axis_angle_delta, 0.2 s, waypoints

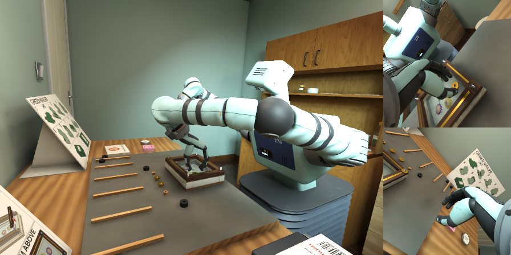R 491 -281 975, 1 0 -100, 100 0 1, 28, tips 13 19 104, 20 59 105, 5 60 105. L 518 12 894, 0 0 -100, 99 -14 0, 26, tips 13 -20 104, 20 -59 105, 5 -59 105. Base. Camera 783 514 1131, -43 -88 -19, -90 43 5

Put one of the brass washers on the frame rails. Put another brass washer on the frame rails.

right position: 0.0 0.0 0.0; gripper: 2.8; thumb: 0.0 0.0 0.0; index: 0.0 0.0 0.0; middle: 0.0 0.0 0.0
left position: 0.0 0.0 -1.1; gripper: 2.6; thumb: 0.0 0.0 0.0; index: 0.0 0.0 0.0; middle: 0.0 0.0 0.1
base: 0.0 0.0 0.0
